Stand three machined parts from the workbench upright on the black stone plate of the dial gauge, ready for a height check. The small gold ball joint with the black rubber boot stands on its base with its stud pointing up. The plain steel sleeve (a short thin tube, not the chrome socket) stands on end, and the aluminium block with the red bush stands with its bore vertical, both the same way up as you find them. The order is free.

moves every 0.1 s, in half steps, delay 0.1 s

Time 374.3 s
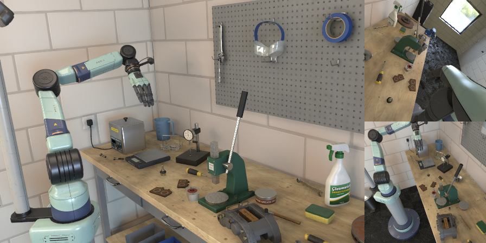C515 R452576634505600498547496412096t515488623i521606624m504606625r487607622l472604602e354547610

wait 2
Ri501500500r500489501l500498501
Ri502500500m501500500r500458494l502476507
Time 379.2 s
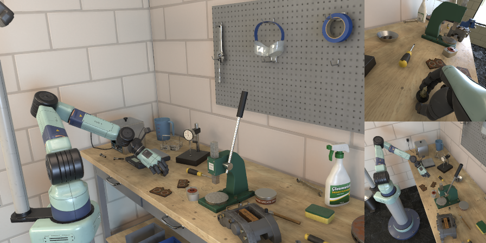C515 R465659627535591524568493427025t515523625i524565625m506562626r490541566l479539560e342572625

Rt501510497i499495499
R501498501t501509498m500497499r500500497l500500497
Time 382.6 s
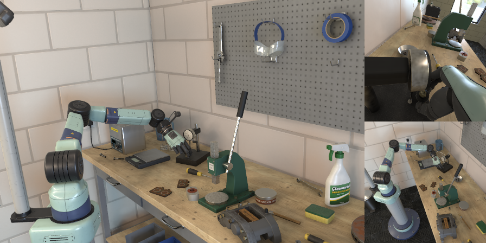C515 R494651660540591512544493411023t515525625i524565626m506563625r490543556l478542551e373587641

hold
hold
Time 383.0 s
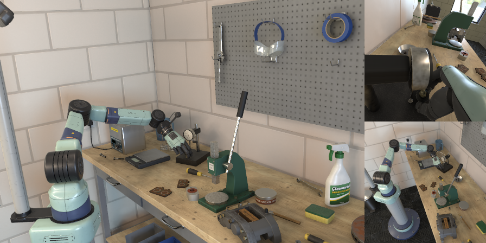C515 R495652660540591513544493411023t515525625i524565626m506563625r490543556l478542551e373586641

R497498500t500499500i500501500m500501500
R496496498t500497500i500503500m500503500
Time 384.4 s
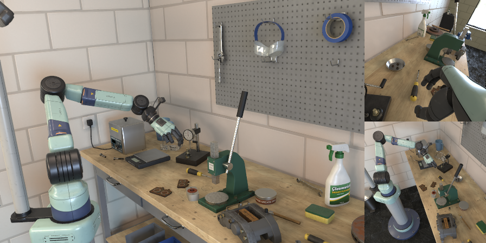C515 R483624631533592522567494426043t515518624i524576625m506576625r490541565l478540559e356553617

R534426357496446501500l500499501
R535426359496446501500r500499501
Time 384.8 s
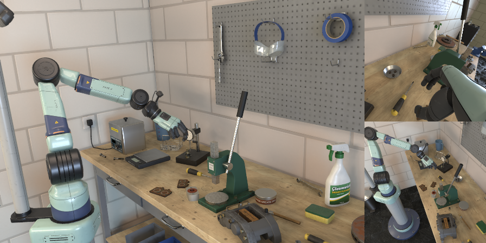C515 R488612610525592529585493447043t515518624i524576625m506576625r490540566l479539560e363532591

R534440373494454502500e541454332
R536444375494454502500e531474376
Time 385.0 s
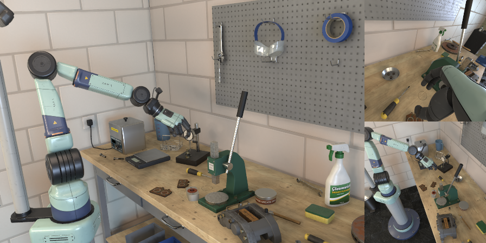C515 R490606600521593531591493459043t515518624i524576625m506576625r490540566l479539560e367525575

R534442373494452502500e526486415
R536436366496450501500
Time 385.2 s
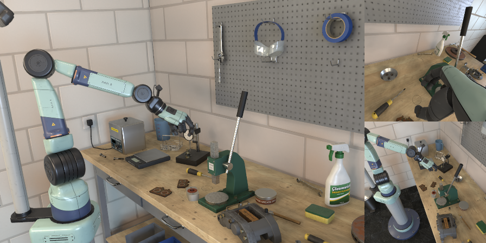C515 R493602591517593532595493471043t515518624i524576625m506576625r490540566l479539560e370522563

R541430362496448498500
R545430358496446498500
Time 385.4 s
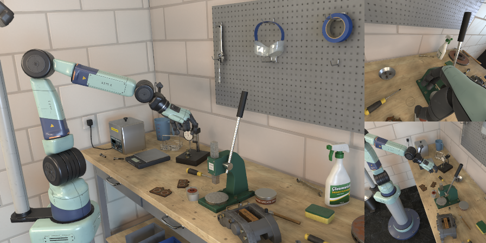C515 R495597582511594533598494482043t515518624i524576625m506576625r490540566l479539560e372521558

R552438357495444497500
R559454356495444497500
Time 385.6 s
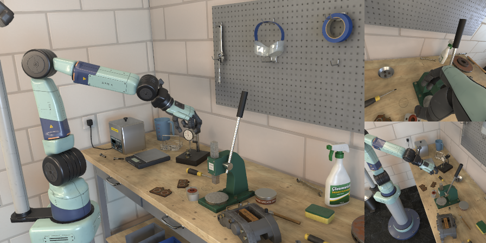C515 R498592572507594533600494496043t515518624i524576625m506576625r490540566l479539560e375521555

R572474358495444497500
R583498362495446497500
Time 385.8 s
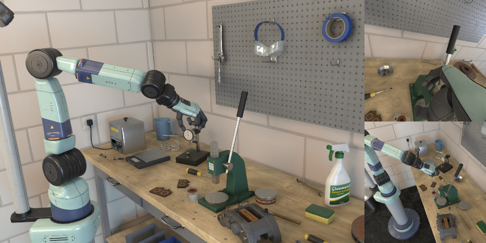C515 R502588561503595533599494510043t515518624i524576625m506576625r490540566l479539560e382520551

R594522371496446498500
R599544382496446498500
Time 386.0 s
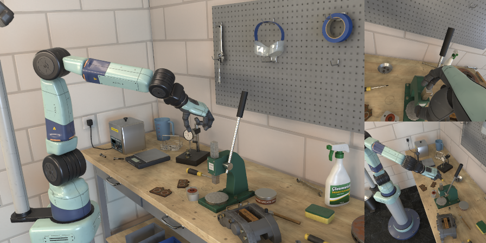C515 R508586551499595531597493524043t515518624i524576625m506576625r490540566l479539560e391521544

R602566398497446497500
R601588415497446497500
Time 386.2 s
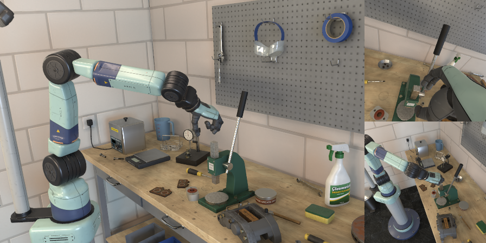C515 R515589542495595530592494538043t515518624i524576625m506576625r490540566l479539560e403524535

R597608435496446496500
R587626460496446496500
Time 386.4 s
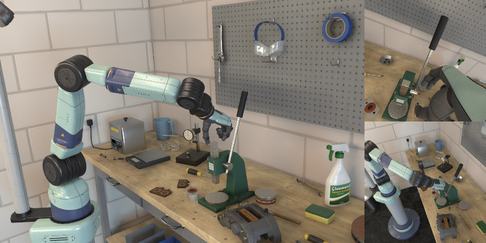C515 R523594535491596528586493550043t515518624i524576625m506576625r490540566l479539560e415530526

R576638483496448496500
R561648505497450497500
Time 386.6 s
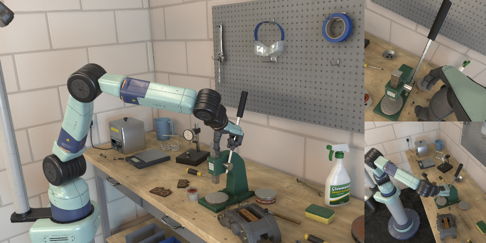C515 R530603531488596525578493562043t515518624i524576625m506576625r490540566l479539560e426537519

R551650521497456497500
R542652532497464497500
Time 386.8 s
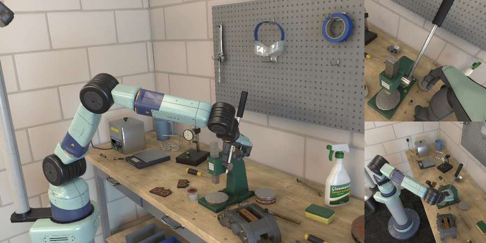C515 R535613530486596523569493572043t515518624i524576625m506576625r490540566l479539560e435545514

R536644535499472496500
R531632534500482497500
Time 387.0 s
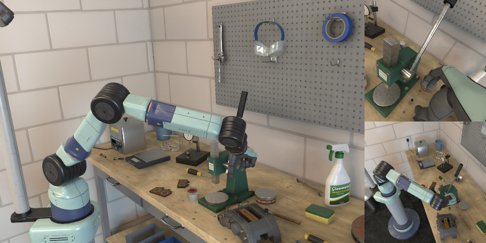C515 R538625532484596521561493579043t515518624i524576625m506576625r490540566l479539560e442553512

R527612530
R521590524
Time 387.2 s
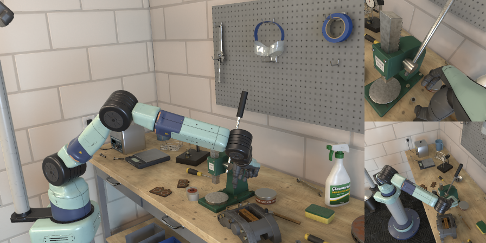C515 R541635535483597519555493583043t515518624i524576625m506576625r490540566l479539560e448559512

R515564516500498500500
R509538510
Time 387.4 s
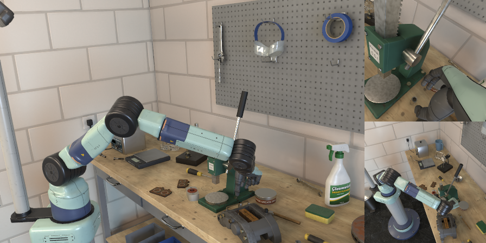C515 R543643537483597520554493584043t515518624i524576625m506576625r490540566l479539560e451563511

hold
R501506501
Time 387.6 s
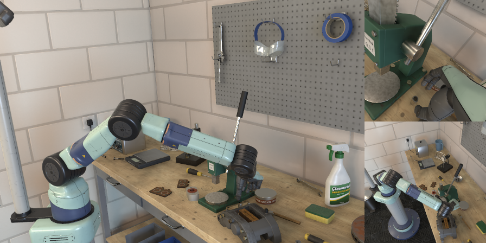C515 R544647538483597519554493584043t515518624i524576625m506576625r490540566l479539560e453565511

hold
hold
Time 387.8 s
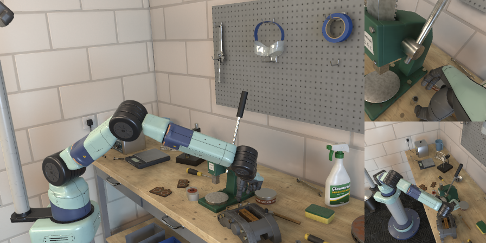C515 R544648538483597519554493584043t515518624i524576625m506576625r490540566l479539560e453566511

R499512501t500505500i500495500m500496500
R496526504499500499500
R493538507i500495500m500496500
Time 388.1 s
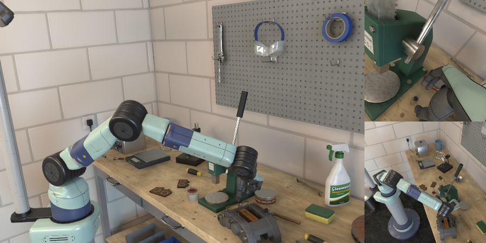C515 R544648538483597519554493584041t515519624i524575625m506575625r490540566l479539560e453566511

R491544508t500504500i500495500m500496500
R493542507t500504500i500495500m500496500
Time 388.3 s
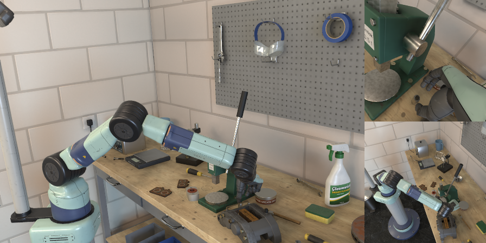C515 R543650539483597519554493584034t515522624i524571625m506572625r490540566l479539560e453566511

R493540507t500504500i500495500m500496500
R495530507t500504500i500495500m500496500
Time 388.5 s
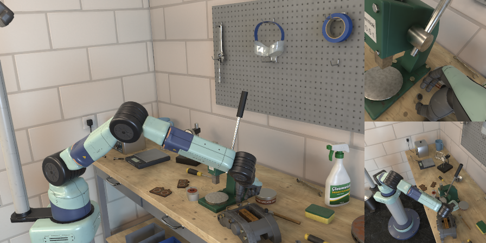C515 R543654539483597519554493584029t515524624i524568625m506569625r490540566l479539560e453567511

R497522505t500504500i500495500m500496500
R498514504t500504500i500495500m500496500
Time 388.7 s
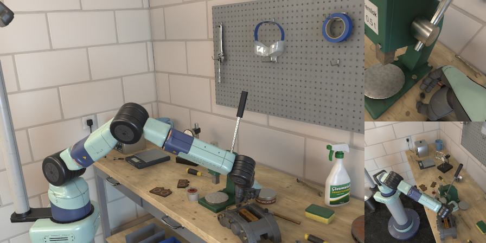C515 R542656539483597519554493584024t515526624i524565625m506567625r490540566l479539560e454568510

Rt500504500i500495500m500496500
Rt500504500i500495500m500496500
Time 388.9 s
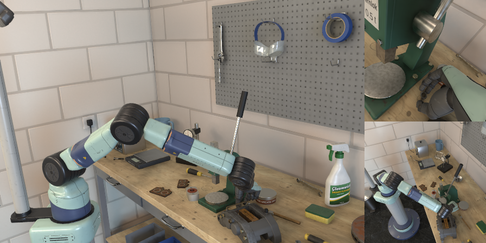C515 R542658540484597519554493584019t515529624i524562625m506564625r490540566l479539560e454568510

Rt500504500i500495500m500496500
Rt500505500i500494500m500496501
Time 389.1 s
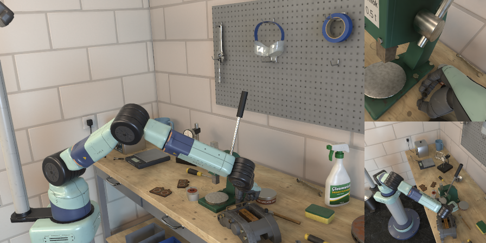C515 R542658540484597519554493584014t515531624i524559626m506562625r490540566l479539560e454568510

Rt499500500i500499500m500496501
Rt500503499i499498499m500500499
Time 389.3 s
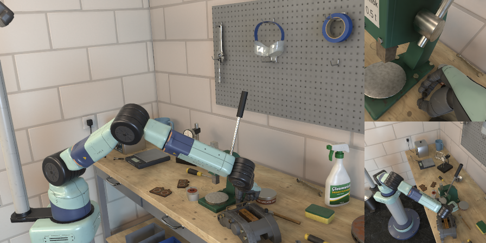C515 R542658540484597519554493584011t515532625i524557626m506560625r490540566l479539560e454568510

Rt500508497i499496498m500498498r500501498l500501498
R499498499t501507498i499497499m500500499r500500497l501500497
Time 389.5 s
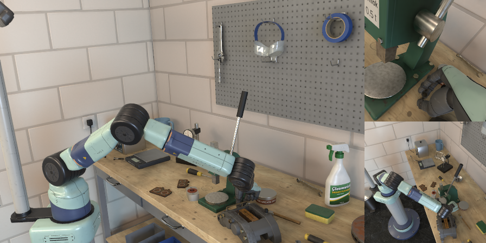C515 R542658540484597519554493584011t515532625i524557626m506559626r490540566l479539560e454568510

R499484496t501505499m500498499r500500497l501500497
R496464490r500500497l500500497
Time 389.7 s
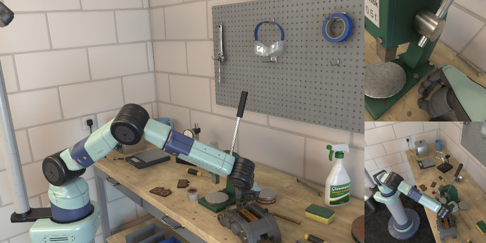C515 R542658540484597519554493584010t515533624i524556626m506560625r490540564l479539558e454568510

R495432483
R494404476
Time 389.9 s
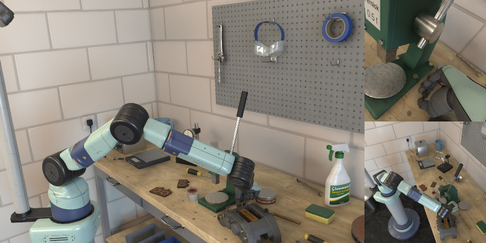C515 R542657540484597519554493584010t515533624i524557626m506560625r490540562l479539556e453567510

R492378470r500501498l500501499
R488362468l500501499
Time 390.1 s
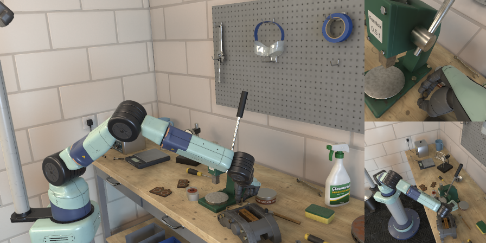C515 R541651538484597519554493584010t515533624i524556626m506560625r490540561l478539555e452565510

R482352468
R476346473t501506499l501500499
